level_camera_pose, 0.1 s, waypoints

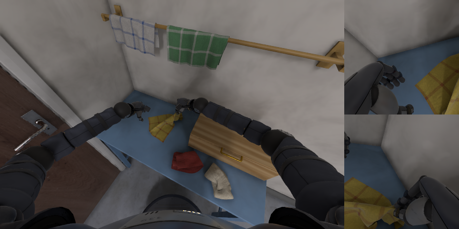R 34 621 508, -28 96 4, -31 -13 94, 0, tips 15 36 125, 20 49 125, 4 48 125, -13 47 122, -27 49 110. L -177 618 476, 12 99 6, 0 6 -100, 48, tips 15 -15 124, 21 -79 125, 4 -78 125, -13 -79 121, -27 -81 109. Base. Head 0 52. Camera 720, 0 79 61, 100 0 0
R508655377472596504469487594000t500500500i500500500m500500500r500500500l500500500 L456654369512599506500506400048t500500500i500500500m500500500r500500500l500500500 B500500500 E500500

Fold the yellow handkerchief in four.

R509656377471596503465486593000t502520493i499490496m500497498 L457656367511599506504505400048i500499501l500501501 B500500501
